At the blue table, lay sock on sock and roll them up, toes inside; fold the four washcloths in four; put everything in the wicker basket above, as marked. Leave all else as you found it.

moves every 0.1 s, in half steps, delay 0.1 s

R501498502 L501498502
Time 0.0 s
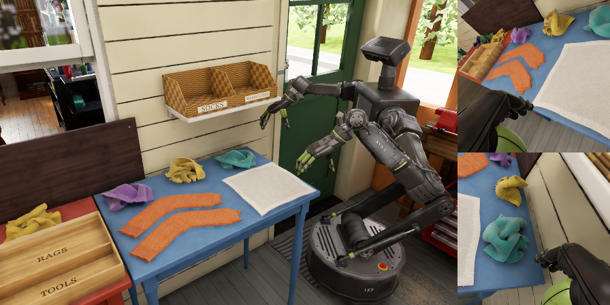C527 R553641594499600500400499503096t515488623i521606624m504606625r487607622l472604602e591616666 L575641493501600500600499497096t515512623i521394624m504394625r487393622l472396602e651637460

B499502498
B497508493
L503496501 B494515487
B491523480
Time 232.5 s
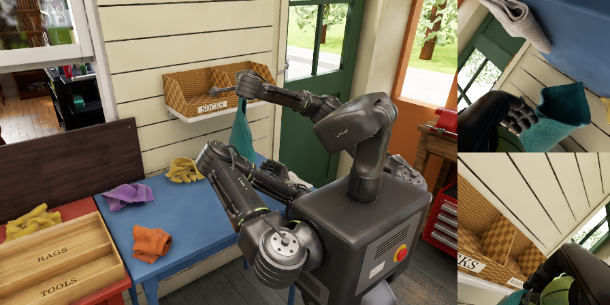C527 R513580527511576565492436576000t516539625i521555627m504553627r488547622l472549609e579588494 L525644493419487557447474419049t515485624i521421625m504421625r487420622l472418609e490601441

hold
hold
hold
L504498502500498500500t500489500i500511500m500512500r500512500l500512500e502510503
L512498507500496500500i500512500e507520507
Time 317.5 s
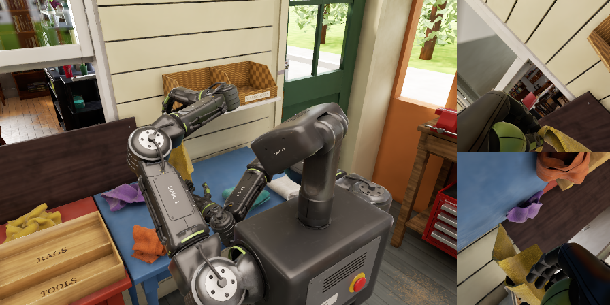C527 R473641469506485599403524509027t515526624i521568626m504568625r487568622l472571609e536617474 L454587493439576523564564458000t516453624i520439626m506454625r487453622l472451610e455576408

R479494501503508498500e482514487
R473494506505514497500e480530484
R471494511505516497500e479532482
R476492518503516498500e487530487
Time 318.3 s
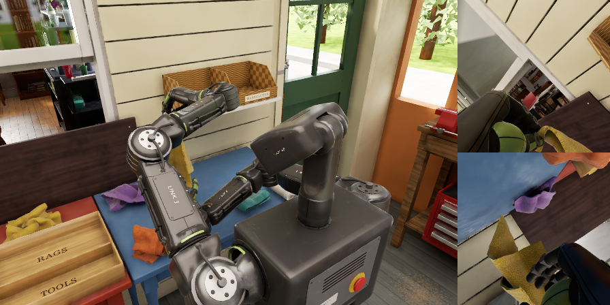C527 R464638475523479595408527529027t515526624i521568626m504568625r487568622l472571609e530626468 L454587493439576523564564458000t516453624i520439626m506454625r487453622l472451610e455576408

R499490524502504499500e510522505
R509492525e519524511
R511492521e520520513
R510494512e515516509
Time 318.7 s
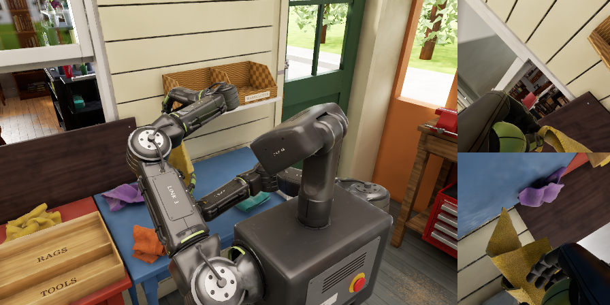C527 R463637481527478594410528533027t515526624i521568626m504568625r487568622l472571609e532631469 L454587493439576524564564458000t516453624i520439626m506454625r487453622l472451610e455576408

R505496504
R503498501
hold
hold
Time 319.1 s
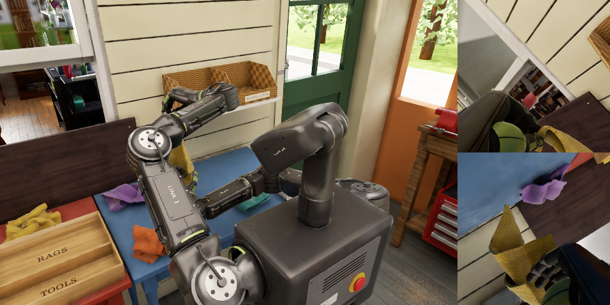C527 R465637483527478594410528533027t515526624i521568626m504568625r487568622l472571609e534633470 L454587493439576523564564458000t516453624i520439626m506454625r487453622l472451610e455576408

hold
hold
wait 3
R502496503
R503496508
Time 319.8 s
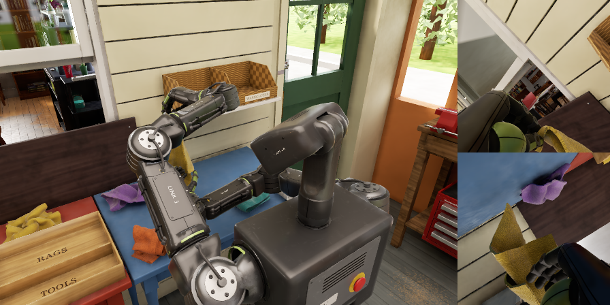C527 R465637483527478594410528533027t515526624i521568626m504568625r487568622l472571609e534633470 L454587493439576523564564458000t516453624i520439626m506454625r487453622l472451610e455576408

R506496513
R506496517
R507496519
R507496519
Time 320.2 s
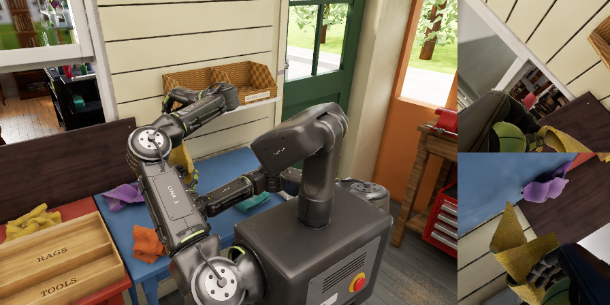C527 R465636486527478594410528533027t515526624i521568626m504568625r487568622l472571609e535633471 L454587493439576523564564458000t516453624i520439626m506454625r487453622l472451610e455576408

R505496516
R505496511
R503498505
hold
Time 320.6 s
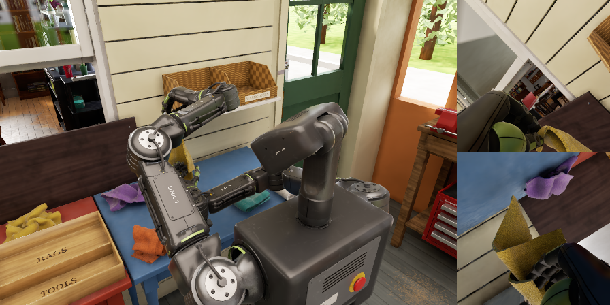C527 R466636489527478594410528533027t515526624i521568626m504568625r487568622l472571609e537633473 L454587493439576523564564458000t516453624i520439626m506454625r487453622l472451610e455576408

hold
hold
Rt500504500i500494500m500496500r500495500l500495500
Rm500495500
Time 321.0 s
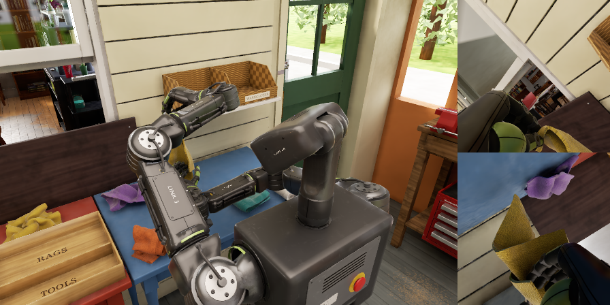C527 R466636490527478594410528533026t515526624i521568626m504567625r487568622l472570609e538633473 L454587493439576523564564458000t516453624i520439626m506454625r487453622l472451610e455576408

Rt500504500i500493500m500495500r500495500l500495500
Rt500504500i500493500m500495500r500495500l501495500
Rt500504500i500493500m500495500r500495500l501495500
Rt499504500i500493499m500495500r500495500l500495500
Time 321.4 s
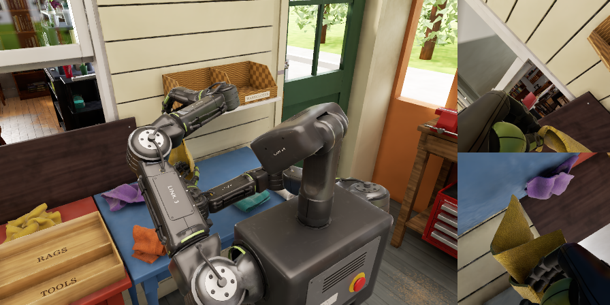C527 R466636490527478594410528533013t516532624i521558626m504561625r487561622l472563609e538633473 L454587493439576523564564458000t516453624i520439626m506454625r487453622l472451610e455576408

Rt499504500i500493499m500495500r500495500l500495500
Rt500504500i500494499m500495500r500495500l500495500
Rt500505500i500495500m500495500r500495500l500495500
Rt500505500i500496499m500495500r500494500l500495500
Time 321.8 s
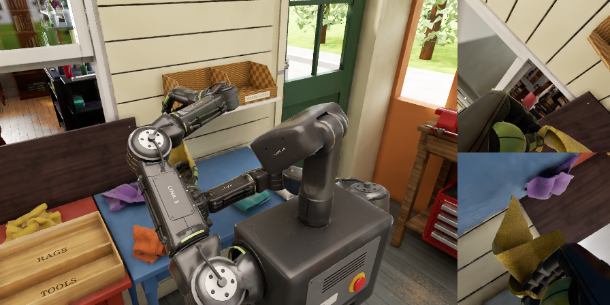C527 R466636490527478594410528533003t515535625i521551625m504555625r487555622l472558609e538633473 L454587493439576523564564458000t516453624i520439626m506454625r487453622l472451610e455576408

Rt500507500i500495499m500495500r500494500l500495500
Rt500508500m500494500r501495500l500495500
Rt501509498m501497499
Rt502522491i498488495m501494496
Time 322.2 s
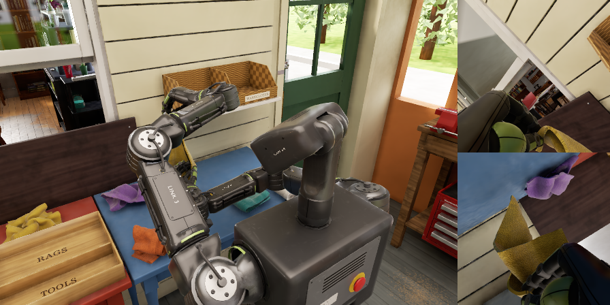C527 R466636490527478594410528533000t514537626i522551626m503550627r488548622l472550609e538633473 L454587493439576523564564458000t516453624i520439626m506454625r487453622l472451610e455576408

Rt504534485i497482492m501490495
Rt504536482i497481491m501489494
hold
hold
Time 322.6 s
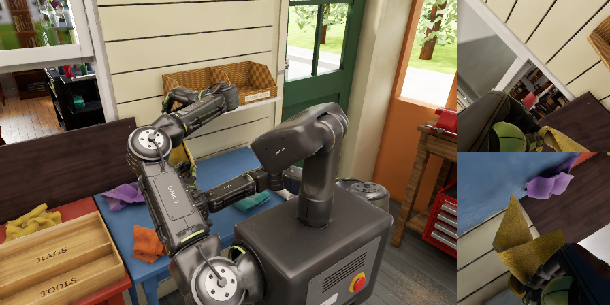C527 R466636490527478594410528533000t514541625i521550625m504549626r488547622l472549609e538633473 L454587493439576523564564458000t516453624i520439626m506454625r487453622l472451610e455576408

hold
Ri498481491
hold
hold
